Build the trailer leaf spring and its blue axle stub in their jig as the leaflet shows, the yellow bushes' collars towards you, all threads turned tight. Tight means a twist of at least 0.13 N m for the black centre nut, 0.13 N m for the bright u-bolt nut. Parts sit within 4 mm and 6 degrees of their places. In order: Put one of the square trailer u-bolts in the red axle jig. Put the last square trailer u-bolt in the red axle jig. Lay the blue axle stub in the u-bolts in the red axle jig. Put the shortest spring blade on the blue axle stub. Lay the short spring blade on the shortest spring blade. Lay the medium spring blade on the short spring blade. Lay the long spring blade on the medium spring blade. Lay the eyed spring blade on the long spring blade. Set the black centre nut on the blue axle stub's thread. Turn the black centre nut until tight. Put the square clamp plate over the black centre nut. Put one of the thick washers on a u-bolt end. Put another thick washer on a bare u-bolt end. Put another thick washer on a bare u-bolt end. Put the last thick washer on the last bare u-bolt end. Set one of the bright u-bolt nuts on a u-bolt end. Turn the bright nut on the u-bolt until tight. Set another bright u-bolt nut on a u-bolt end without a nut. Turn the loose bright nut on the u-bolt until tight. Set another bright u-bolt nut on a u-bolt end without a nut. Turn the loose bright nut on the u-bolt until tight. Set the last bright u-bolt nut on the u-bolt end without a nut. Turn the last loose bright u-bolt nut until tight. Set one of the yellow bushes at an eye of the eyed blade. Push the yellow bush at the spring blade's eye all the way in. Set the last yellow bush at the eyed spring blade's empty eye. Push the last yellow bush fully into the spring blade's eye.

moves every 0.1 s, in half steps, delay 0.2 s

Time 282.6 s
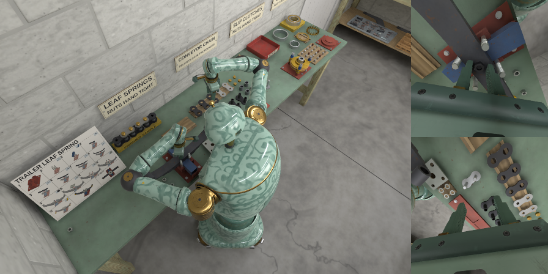C558 R508762475499600499464501593055e574728497 L470794400500600501519501402027e424747343

L500498500500388500500
L500498500500428500500
L502500500500472500500
hold
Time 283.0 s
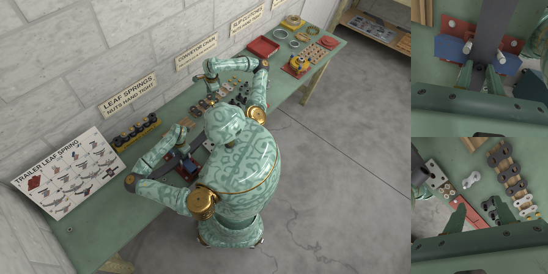C558 R508762475499600499464501593055e574728497 L470793401501600501585500447027e426754343

hold
L500498498500548500473
L500498498500596500500
L500498498500618500500
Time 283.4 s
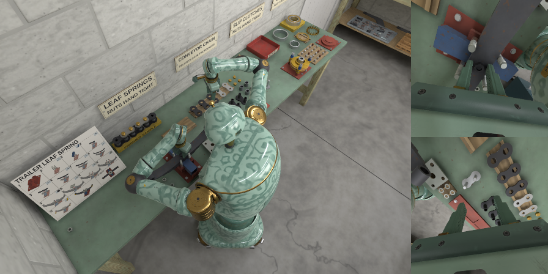C558 R508762475499600499464501593055e574728497 L470794401501600501586500449027e426753343

L502498500500620500500
L502498498500622500500e498466500
L502498498500622500500
L502498498500620500500
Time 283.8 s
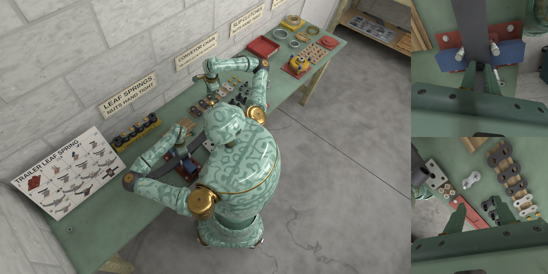C558 R508762475499600499464501593055e574728497 L470794401501600501519501402016e424745343

L502498498500620502500
L502498498500622502500
L502498498498622500500
L500498498498620500500
